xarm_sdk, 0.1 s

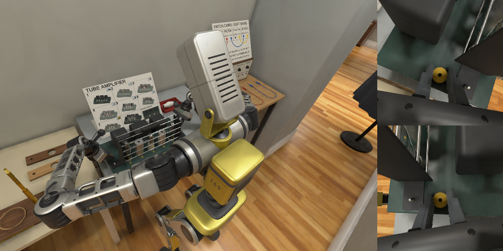R 408 -142 84, -8 54 -84, 99 16 0, 23. L 430 258 83, 9 -54 -84, -99 -15 -1, 24. Base. Camera -209 418 885, 50 -54 -68, -65 -75 12
right.set_servo_cartesian([408.4, -142.2, 83.8, 180.0, -33.0, 99.1])
right.set_gripper_position(178)
left.set_servo_cartesian([430.0, 258.3, 83.4, -179.6, -32.9, -81.3])
left.set_gripper_position(188)
base.move(0.0, 0.0, 0.0)

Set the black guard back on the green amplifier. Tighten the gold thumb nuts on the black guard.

right.set_servo_cartesian([408.3, -142.1, 84.0, 179.9, -33.0, 99.1])
right.set_gripper_position(113)
left.set_servo_cartesian([429.8, 258.5, 83.8, -179.6, -32.9, -81.3])
left.set_gripper_position(112)
